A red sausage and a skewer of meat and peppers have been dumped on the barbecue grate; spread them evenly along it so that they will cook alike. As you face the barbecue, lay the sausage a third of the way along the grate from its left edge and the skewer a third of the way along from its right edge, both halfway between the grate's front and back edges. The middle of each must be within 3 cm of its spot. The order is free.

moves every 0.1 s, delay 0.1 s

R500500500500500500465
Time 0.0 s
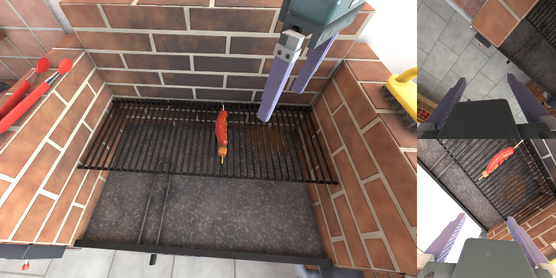C556 R527549300500600500576500565080e582492289 L393540242500600500576500565080e415481191

R496503506503504501500
R491507515508510503500
R487509520511513504500
R486510522511515504500
R485510523512515504500
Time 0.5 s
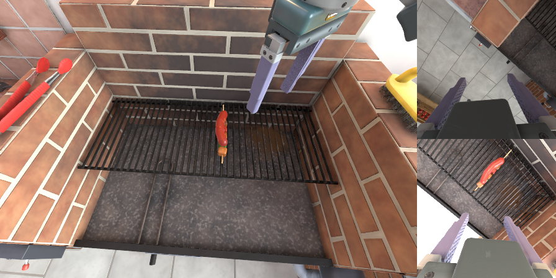C556 R523552306497599511585496553064e580495289 L393540242500600500576500565080e415481191

R486509522512515504500
R486509522512515504500
R487509523512515504500
R487509522512514504500
R487509522512514504500
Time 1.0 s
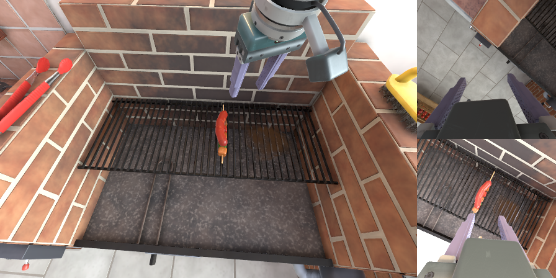C556 R516557318497594533596494526045e573503286 L393540242500600500576500565080e415481191

R487509522512515504500
R487508522512515504500
R487508522512514504500
R488509521512514504500
R491506516509511504500
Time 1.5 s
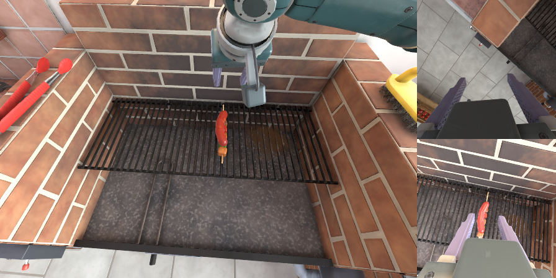C556 R510562330503585553600497499045e562510283 L393540242500600500576500565080e415481191

hold
hold
hold
hold
R500501500
R500503500
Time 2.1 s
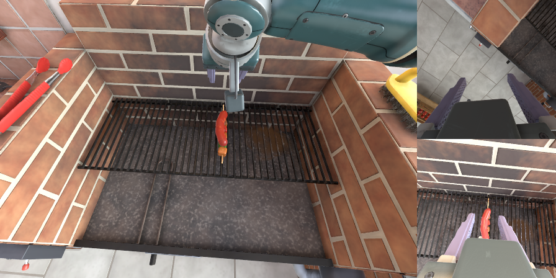C556 R508563333504582557600500492045e558512282 L393540242500600500576500565080e415481191

R500506500e499505501 L500499500e499503500
R500509500e500509502 Le499506500
R500511500e500512501 Le498508500
R500512500e499514500 Le498508500
R500515500e499516500 Le498509500
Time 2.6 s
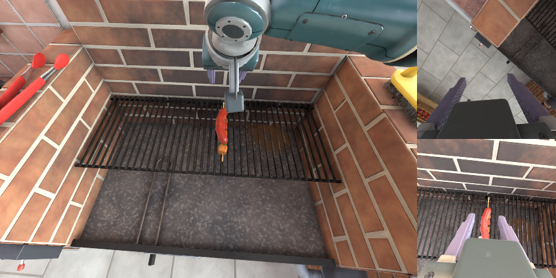C557 R508559333504582557600500493045e560508283 L394532240500600500575500566080e417475189

R500517500e499518501 Le498511500
R500519500e500519501 Le498512501
R500520500e500521500 Le498513502
R500522500e499522500 Le498513502
R500522500e499522500 Le498513502
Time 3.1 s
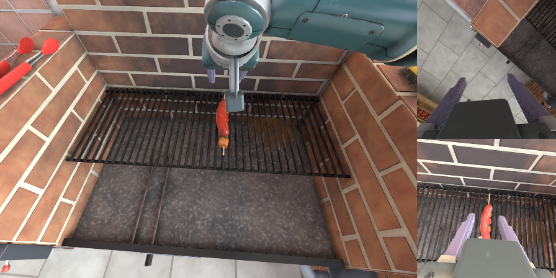C557 R512565335503582557600500494045e563513285 L398528241500600500575500566080e420477191

R500522500e499521500 Le499512503
R500522500e499521500 Le499512503
R500521499e499521500 Le499512504
R500520500e500521500 Le499512504
R500520500e500521501 Le499512504
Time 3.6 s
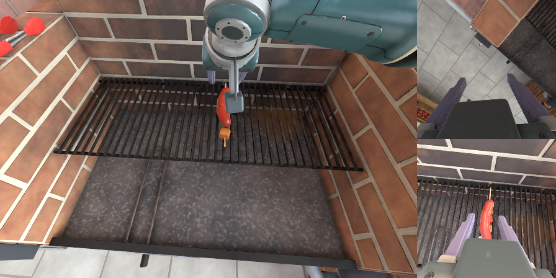C557 R509564333503582557600500494045e560511283 L395515239500600500575500566080e417470190

R500518500e500520501 Le499511504
R500516500e499517500 Le500510504
R500514500e499514500 L500501500e500508504
R500512500e499511500 Le500506503
R500509500e500509500 Le500504502
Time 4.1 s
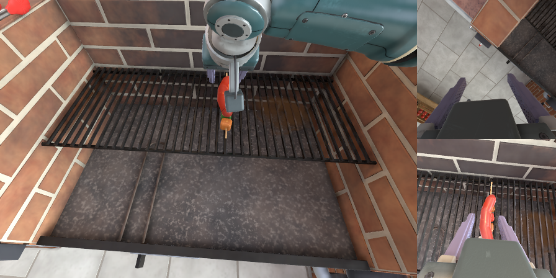C557 R510564333503582557600500494045e561512283 L396506240500600500575500566080e417467193

R500506500e500506500
R500504500e500504500
hold
hold
R500500500
hold
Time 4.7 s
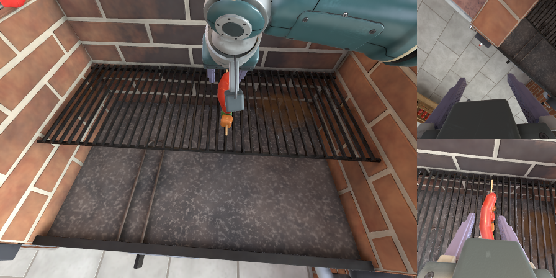C556 R510563333504582557600500493045e561512283 L395503241500600500576500566080e416465194

hold
R500513503500500499497
R500525507
R500527507
R500522506
R500513503500499500497
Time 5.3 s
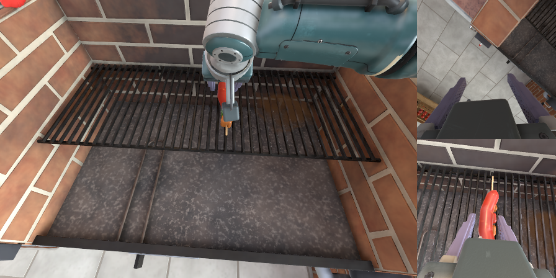C556 R510572336505582557600499493042e558513282 L395503241500600500576500566080e416465194

R500505501
R500501500500500500497
hold
R500500500500500501497
hold
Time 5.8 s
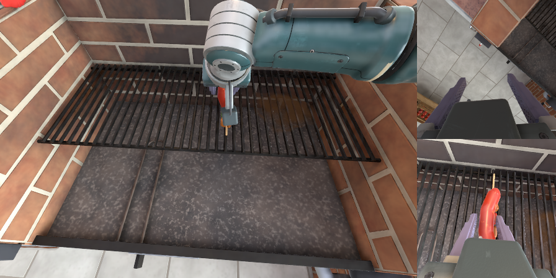C556 R510574336504582557600500493033e558513282 L395503241500600500576500566080e416465194

R501500500500500500497
hold
R500500500500500500497
hold
R500500500500500500497
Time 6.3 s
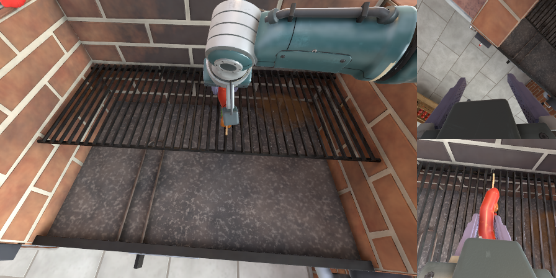C556 R510574336504582557600500493028e558513282 L395503241500600500576500566080e416465194

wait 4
R494489501500499500500
R485480501500498500500
R470482502500493500500
R456490502500488500500
R449497503500485500500
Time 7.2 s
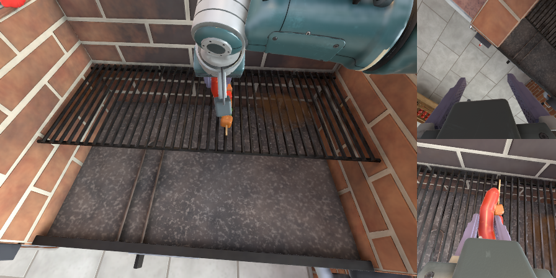C556 R503568337501582557600500498027e554513283 L395503241500600500576500566080e416465194

R447501503500484500500
R447503503500484500500
R448504502500484500500
R456509501500486501500
R467512501500488501500
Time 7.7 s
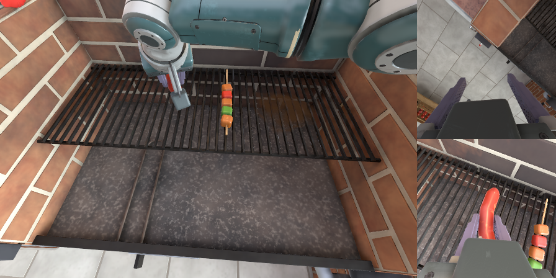C556 R474569339485582555596499528027e532508285 L395503241500600500575500566080e416465194

R483509500
R495504500
R500501500
hold
R500502500
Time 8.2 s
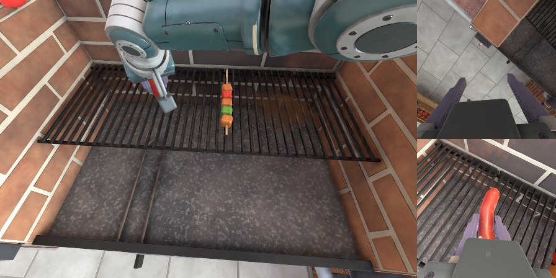C556 R467572339480582554593500536027e527507284 L395503241500600500575500566080e416465194

R500510500500499500500
R499517500
R500518500500500500500
R500514500
R500508500
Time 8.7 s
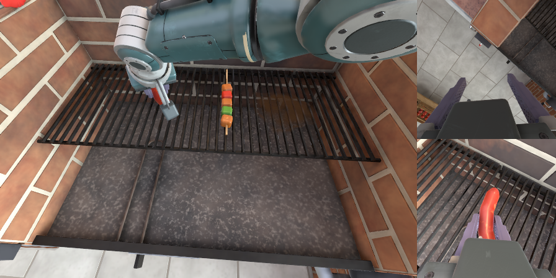C556 R467578339479582553593500536027e524506283 L395503241500600500576500566080e416465194

R500503500
hold
hold
R500500500500500500517
hold
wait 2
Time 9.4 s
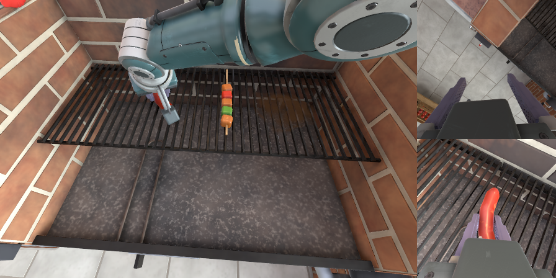C556 R467580339480582554593500536027e522505282 L395503241500600500576500566080e416465194

hold
hold
hold
hold
R503492495
R506483489
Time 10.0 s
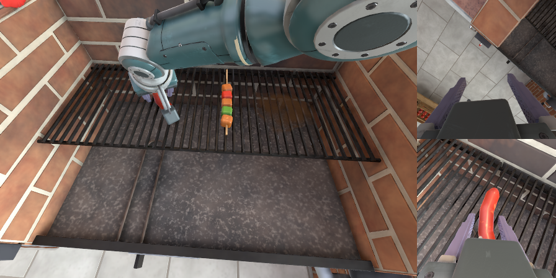C556 R467580339480582554593500536044e522505282 L395503241500600500576500566080e416465194

R513478485499502500500e533512506
R526477483495507499500
R541479483492512498500
R552488488491515498500
R558497493490516498500
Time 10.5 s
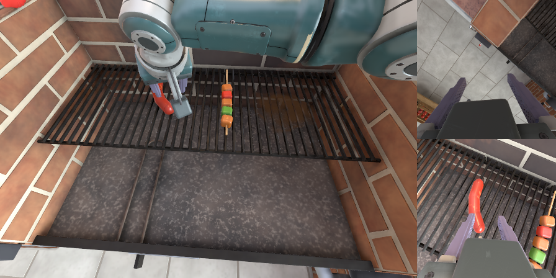C556 R480569331486586549597501525044e539511284 L395503241500600500576500566080e416465194

R560502496490516498500
R558503496491515498500
R551507496492514498500
R538510498493511498500
R521507499496506499500
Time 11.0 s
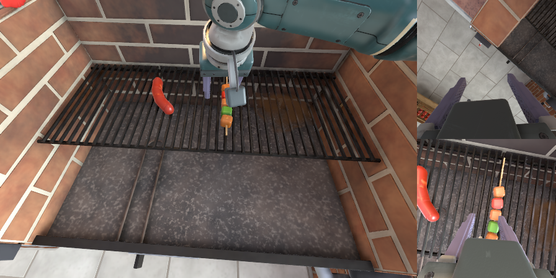C556 R508572326500593536600500500044e558513282 L395505238500600500575500566080e416467192

Re504497503
hold
hold
R500511503500500500497
R500520507
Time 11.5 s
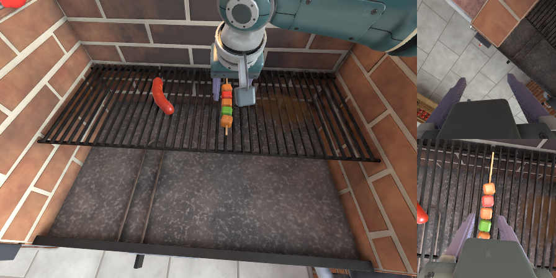C556 R512572328502594534600500496044e561511284 L395503241500600500576500566080e416465194

R500522507
R500517506500500500497
R500510503
R500503502500500500497
hold
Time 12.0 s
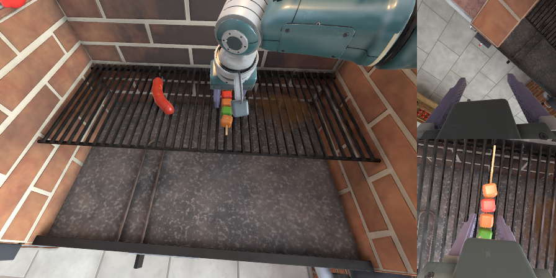C556 R512581331502594534600499496036e558512284 L395503241500600500576500566080e416465194

R500500500500500500497
hold
R500500500500500500497
hold
R500500500500500500497
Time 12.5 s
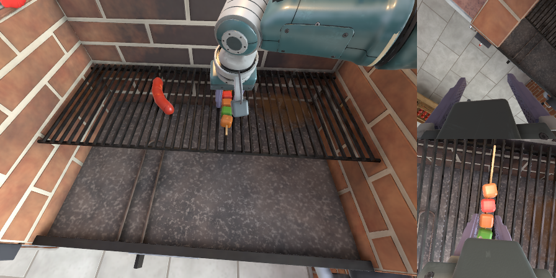C556 R512581331502594534600499496030e558512284 L395503241500600500575500566080e416465194

hold
R500500500500500500497
hold
hold
hold
R505489499
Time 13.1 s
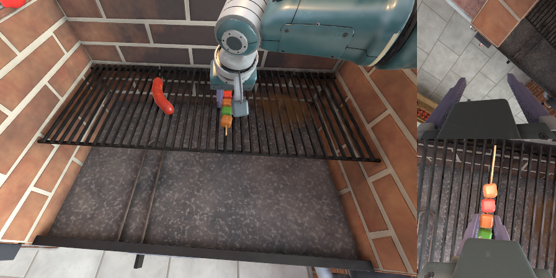C556 R512581331502594534600499496025e558512284 L395503241500600500576500566080e416465194

R513480498
R527480497
R538487495
R540493495
R534497496
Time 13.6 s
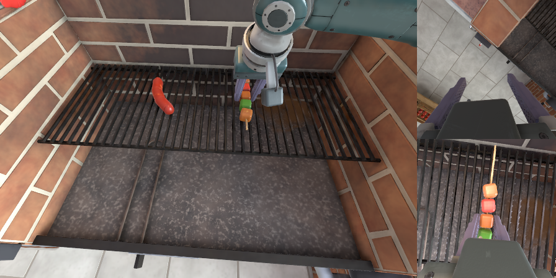C556 R524573329502594534600500496025e570509283 L395503241500600500576500566080e416465194

R519499497
R507500499
hold
hold
R500509499
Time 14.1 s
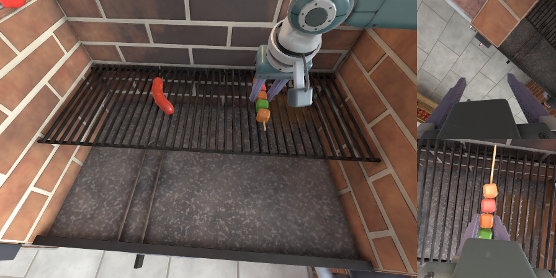C556 R531573328502594534600500496025e578505282 L395503241500600500576500566080e416465194

R500518500
R500519500
R500514500
R501508500
hold
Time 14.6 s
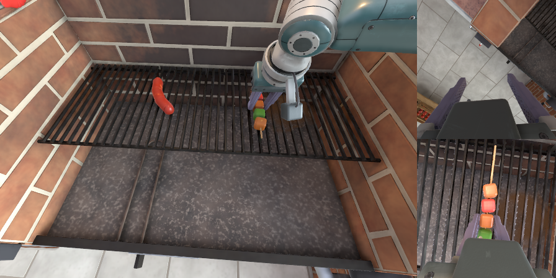C556 R531580328502594534600499496025e576508281 L395503241500600500576500566080e416465194

hold
hold
R500500500500500500520
hold
hold
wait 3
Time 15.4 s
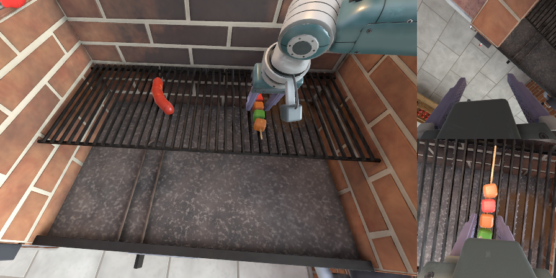C556 R532581328502594534600499496040e576508280 L395503241500600500576500566080e416465194

hold
hold
R500492497500500500535
R500479492
R500466488
R501457486e516484507
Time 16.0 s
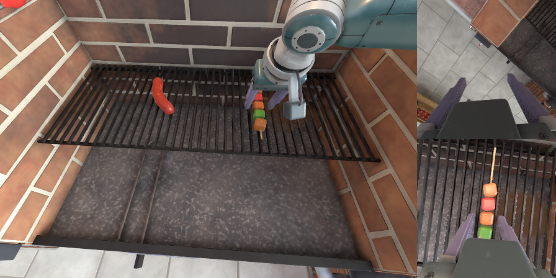C556 R531576327502594534600500496045e578507281 L395503241500600500576500566080e416465194

R501453485
R502456486
R502467489
R502484495
hold
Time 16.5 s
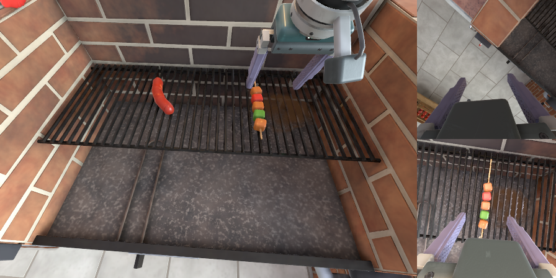C556 R532555320502594534600500496080e585499284 L395503241500600500576500566080e416465194

hold
hold
hold
hold
hold
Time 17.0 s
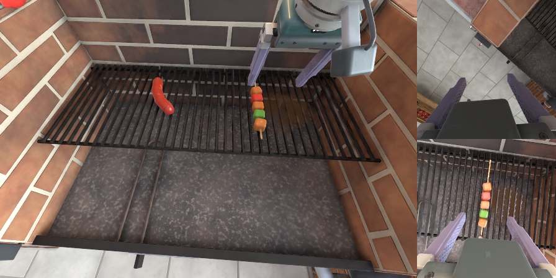C556 R532554319502594534600499496080e585499284 L395503241500600500576500566080e416465194

hold
hold
hold
hold
hold
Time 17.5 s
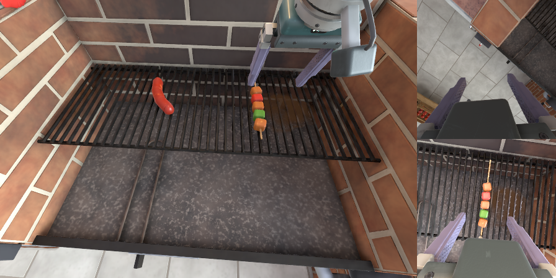C556 R532554319502594534600499496080e585499284 L395503241500600500576500566080e416465194

done
